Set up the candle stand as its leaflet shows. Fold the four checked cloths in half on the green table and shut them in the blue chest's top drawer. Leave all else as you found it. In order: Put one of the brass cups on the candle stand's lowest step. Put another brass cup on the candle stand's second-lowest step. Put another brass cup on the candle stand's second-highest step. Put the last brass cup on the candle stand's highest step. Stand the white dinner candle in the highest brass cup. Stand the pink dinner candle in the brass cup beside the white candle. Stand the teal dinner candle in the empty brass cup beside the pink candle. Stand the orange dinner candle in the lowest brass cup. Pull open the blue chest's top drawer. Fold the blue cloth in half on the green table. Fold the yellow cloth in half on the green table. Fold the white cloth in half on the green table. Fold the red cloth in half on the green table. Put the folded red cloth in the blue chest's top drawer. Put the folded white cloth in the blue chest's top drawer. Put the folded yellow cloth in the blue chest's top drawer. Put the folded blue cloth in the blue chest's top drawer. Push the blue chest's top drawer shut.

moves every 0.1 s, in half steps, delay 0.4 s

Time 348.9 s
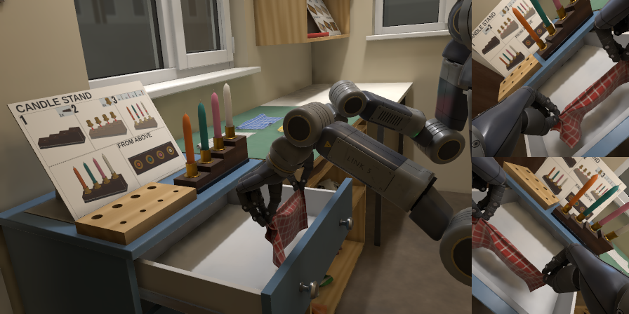C517 R532591476500600500406500535000t516541625i524551626m505547624r490543556l478542551e624573489 L508591432500600500579500438000t521457624i529448626m506455624r490457556l478458551e579576371

R467520520502502505500 L466520518505500504500
R469522521502500505500 L469520517504500506500
R471524520502500505500 L469522517504500506500
R472528518503500508500 L471526516504500506500
R472528518503500508500 L472528514504500506500
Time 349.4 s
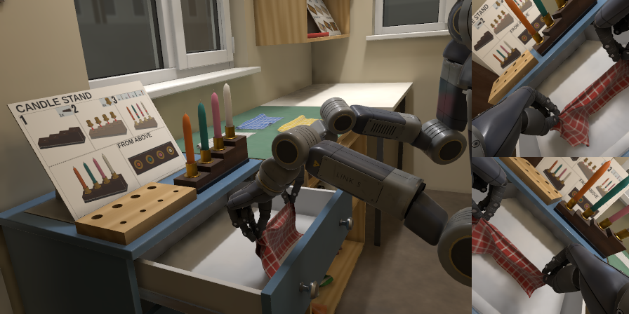C517 R525599479498600501406498534000t516541625i524551626m505547624r490543556l478542551e624573490 L501600435499600501579502438000t521457624i529448626m506455624r490457556l478458551e577575371

R472528518501500507500 L471528516506500507500
R472528518501500507500 L471526516506500507500
R473528517504500506500 L472526514504500506500
R473528517505500509500 L472528514506500507500
R472528518504500511500 L472528514508500508500
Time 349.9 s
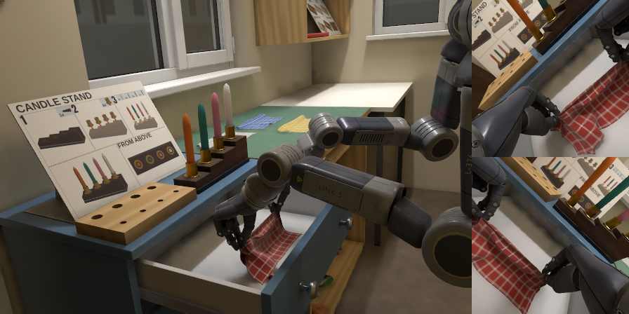C517 R517607484493600503406492534000t516541625i524551626m505547624r490543556l478542551e621571493 L493607440494600504578507438000t521457624i529448626m506455624r490457556l478458551e572575371

R474528519504502511500 L472528514507500510500e479494497
R475528517504502511500 L472528514507500510500
R476524516503500508500 L475524513506498507500
R478520515502500505500 L477518512
R484514512 L483512508501500503500
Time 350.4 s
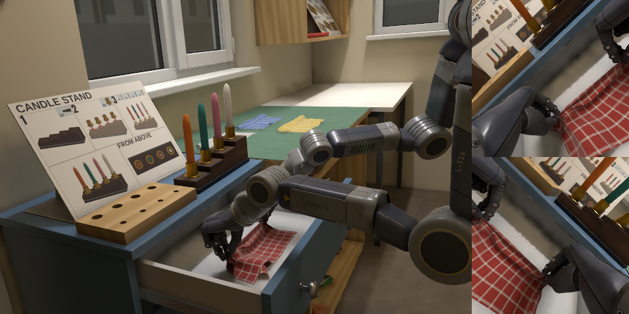C517 R509615489486599505407485533000t516541625i524551626m505547624r490543556l478542551e618570494 L485615445489599509578515439000t521457624i529448626m506455624r490457556l478458551e568574371

R490508507 L489506506
R496502505
hold
R501502503
hold
